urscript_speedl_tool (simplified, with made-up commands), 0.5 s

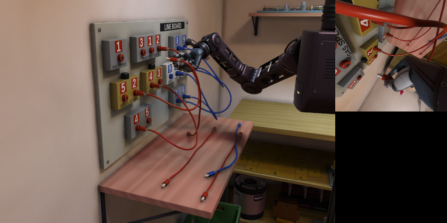R 28 156 1094, -67 -26 -70, -13 96 -23, 2, tips 13 29 104, 13 50 105, 6 38 52, -8 36 47, -18 35 43. Base. Camera 547, 0 30 95, 100 0 0

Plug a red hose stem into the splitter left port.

speedl(in_tool([0.113, -0.028, 0.056, -0.10, 0.25, 0.18]), a=5)
rq_move(255)
set_thumb([0.000, 0.000, 0.000])
set_index([0.000, 0.000, 0.000])
set_middle([0.000, 0.000, 0.000])
set_ring([0.000, 0.000, 0.000])
set_little([0.000, 0.000, 0.000])
set_base([0.000, 0.000, 0.000])
